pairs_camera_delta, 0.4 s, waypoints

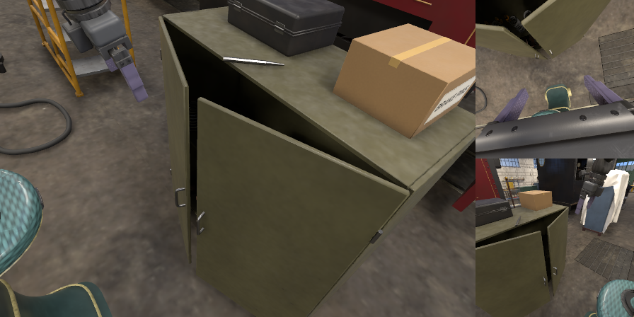R -202 -146 511, 11 59 80, 61 60 -52, 110. Camera 1577, 11 -71 -69

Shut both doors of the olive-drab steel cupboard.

position x=+2 y=+19 z=+143 rotation rx=+10.4 ry=+10.2 rz=-8.6
